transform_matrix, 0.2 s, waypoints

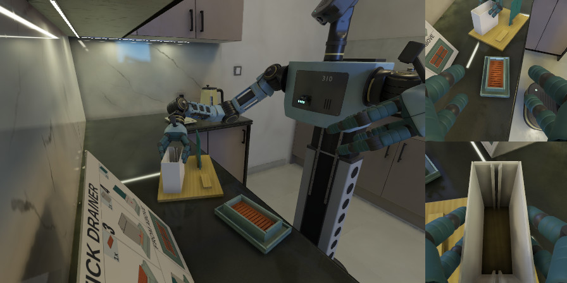R 604 -192 106, 38 64 -67, 86 -52 0, 53, tips 19 -34 131, 19 35 132, -19 35 131, -19 -34 131. L 475 294 320, 14 -81 -57, -99 -17 0, 66, tips 19 41 131, 19 -41 131, -19 -41 131, -19 41 131. Base. Camera 861 458 437, -51 -78 -36, -84 54 1
right matrix: 0.346 0.857 0.383 0.604 0.573 -0.516 0.636 -0.192 0.743 -0.001 -0.670 0.106; gripper: 0.053; thumb: 0.019 -0.034 0.131; index: 0.019 0.035 0.132; middle: -0.019 0.035 0.131; ring: -0.019 -0.034 0.131
left matrix: 0.095 -0.986 0.138 0.475 -0.564 -0.168 -0.809 0.294 0.820 -0.001 -0.572 0.320; gripper: 0.066; thumb: 0.019 0.041 0.131; index: 0.019 -0.041 0.131; middle: -0.019 -0.041 0.131; ring: -0.019 0.041 0.131
base: 0.000 0.000 0.000

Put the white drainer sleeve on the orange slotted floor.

right matrix: 0.345 0.856 0.385 0.604 0.573 -0.517 0.636 -0.191 0.743 0.001 -0.669 0.109; gripper: 0.037; thumb: 0.019 -0.016 0.127; index: 0.019 0.008 0.125; middle: -0.019 0.007 0.124; ring: -0.019 -0.007 0.124
left gripper: 0.067; thumb: 0.019 0.042 0.131; middle: -0.019 -0.042 0.131
